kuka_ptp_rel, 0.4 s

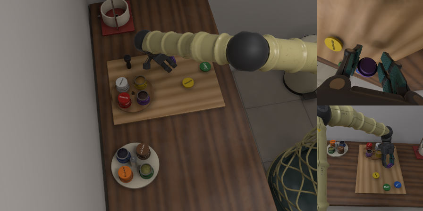R joints 121 3 -50 90 24 -64 -64, 610 -658 72, -41 -7 -91, 16 -99 0, 49. Torso joints 598. Base. Camera 974 215 1341, -16 -47 -87, -91 41 -5

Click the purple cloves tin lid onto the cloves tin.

PTP_REL {A1 -7.73, A2 -0.29, A3 -2.11, A4 -7.38, A5 -4.70, A6 -13.50, A7 7.80}
GRIP(43.9)
